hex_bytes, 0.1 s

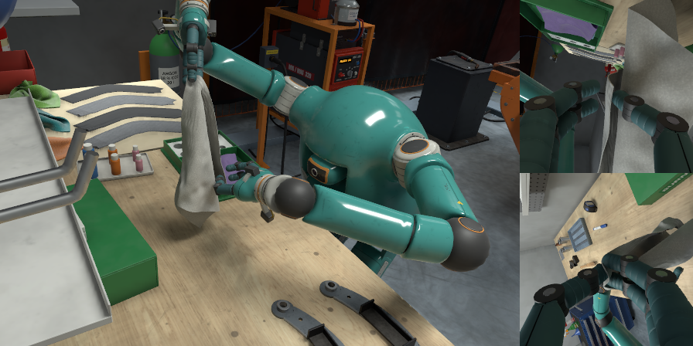R -112 278 823, 8 64 -76, -7 77 64, 0, tips 0 -4 144, 12 4 146, -12 6 146. L -36 495 816, -55 32 77, -76 19 -62, 13, tips 0 15 145, 12 -15 147, -12 -16 146. Base. Camera 654, 4 51 86, 100 -7 0

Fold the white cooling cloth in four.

800800800800800800FFF800800800800800800800800800800800800800800800F558007DA7FF8008257FE8008227FE800800800
